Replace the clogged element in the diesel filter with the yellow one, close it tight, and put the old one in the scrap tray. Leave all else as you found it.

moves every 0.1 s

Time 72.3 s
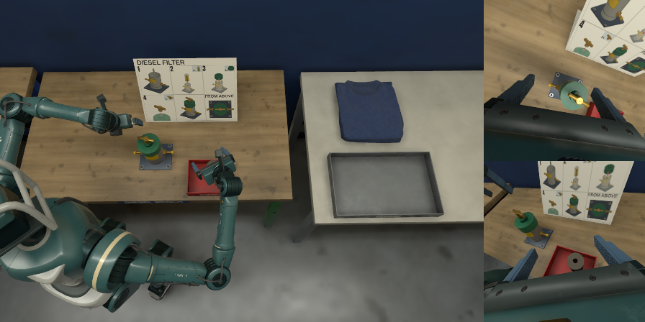C568 R466792370458557570586500551110e477799268 L386793403505591541599491509110e312749394

L472493512515511501500
L472493513515511501500
L473493513515512501500
L473492512515512501500
L473492512515511501500
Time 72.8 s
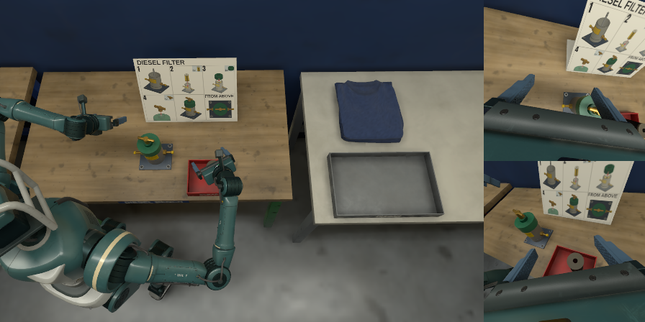C568 R466792370458557570586500551110e477799268 L373789409514579560599493487110e292748394

L474492512515511501500
L475492511515511501500
L478494509513509501500
L484495507509507500500e473502490
L492497504505504500500
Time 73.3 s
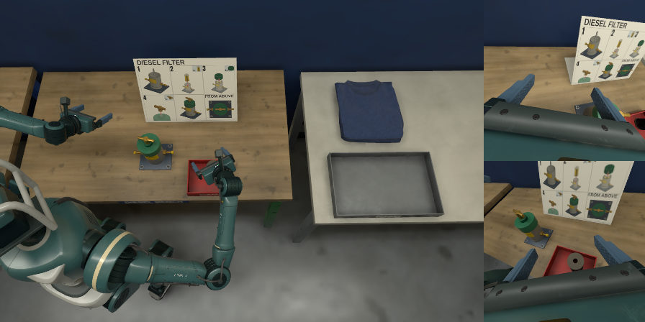C568 R466792370458557570586500551110e477799268 L360785414526562574595499468110e273750389

hold
L500501500
hold
hold
hold
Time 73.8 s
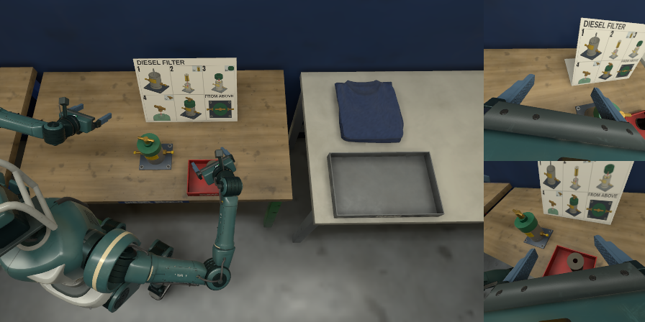C568 R466792370458557570586500551110e477799268 L360785414526561575595500467110e272750388

hold
hold
hold
hold
hold
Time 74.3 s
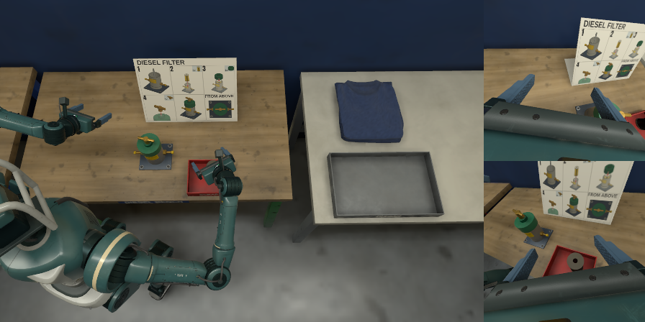C568 R466792370458557570586500551110e477799268 L360785414526561575595500467110e272750388

done
